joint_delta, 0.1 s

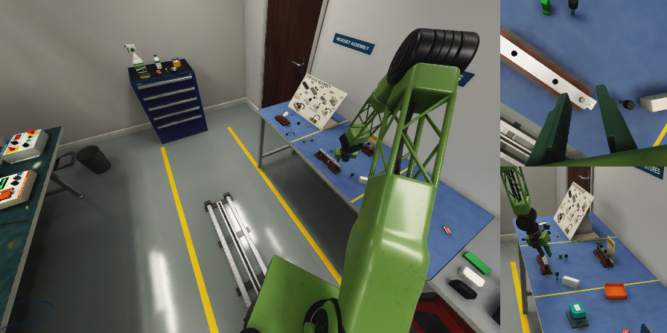R joints -5 53 109 -120 10 -72, 918 41 96, 40 -12 -91, 22 -95 22, 33. Torso joints 816. Base. Camera 9 230 892, 58 29 -76, 45 -89 0

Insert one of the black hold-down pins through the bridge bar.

R496500511481534545500 B500500500
